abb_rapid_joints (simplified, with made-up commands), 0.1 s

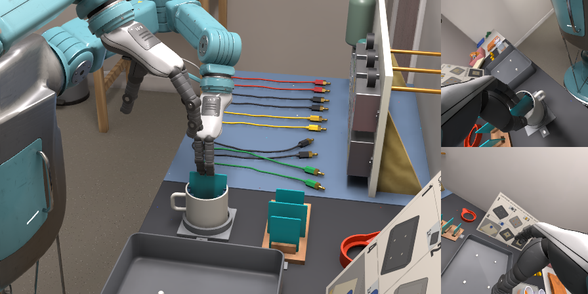R joints 140 6 -83 91 91 -97 85, 459 44 364, 0 0 -100, 100 0 0, 96, tips 15 -12 123, 21 106 124, 4 106 125. L joints -12 94 27 128 110 -62 -31, 386 298 130, -4 9 -100, -39 91 9, 33, tips 15 -23 125, 21 -70 126, 4 -70 126. Torso joints 212. Base. Camera 935 -632 788, -42 76 -50, 87 49 0
T_ROB_R: MoveAbsJ [140.5,6.0,-83.0,90.7,91.2,-97.1,84.8], v10, fine, tool0;
T_ROB_R: g_MoveTo 96.0;
T_ROB_R: Set_thumb [15.0,-12.0,123.1];
T_ROB_R: Set_index [21.2,105.6,124.3];
T_ROB_R: Set_middle [4.0,106.3,125.3];
T_ROB_L: MoveAbsJ [-11.6,94.2,27.2,128.3,110.4,-62.1,-30.5], v10, fine, tool0;
T_ROB_L: g_MoveTo 32.7;
T_ROB_L: Set_thumb [14.7,-22.6,124.9];
T_ROB_L: Set_index [20.8,-70.2,125.5];
T_ROB_L: Set_middle [3.5,-70.3,125.6];
Set_torso [211.6];
Set_base [0.0,0.0,0.0];

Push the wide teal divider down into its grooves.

T_ROB_R: MoveAbsJ [140.4,5.7,-83.1,90.3,91.1,-97.0,84.7], v20, fine, tool0;
T_ROB_L: MoveAbsJ [-12.9,93.4,25.7,128.7,108.2,-60.8,-31.0], v80, fine, tool0;
T_ROB_L: g_MoveTo 32.2;
T_ROB_L: Set_thumb [14.8,-22.8,125.0];
T_ROB_L: Set_index [20.3,-70.1,125.6];
T_ROB_L: Set_middle [3.8,-70.5,125.7];
Set_base [0.2,0.0,0.0];
